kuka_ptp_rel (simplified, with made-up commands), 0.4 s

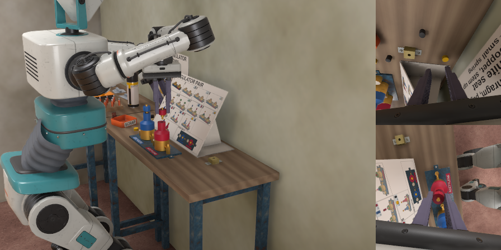R joints 114 27 -101 118 -71 81 -164, 348 -71 158, 0 -1 -100, -94 33 0, 27. L joints 79 62 -85 90 110 -61 -49, 530 247 71, 18 -52 -83, 94 34 -1, 33. Torso joints 255. Base. Camera -354 -1477 629, 47 82 -32, 87 -50 0

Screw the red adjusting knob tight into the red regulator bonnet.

R: PTP_REL {A1 -0.03, A2 -0.41, A3 0.24, A4 0.31, A5 -0.17, A6 -0.34, A7 -0.03}
R: GRIP(20.9)
L: PTP_REL {A1 -1.73, A2 -2.29, A3 -2.55, A4 -1.76, A5 -2.76, A6 7.87, A7 6.09}
SET_torso({t1 -2.8})
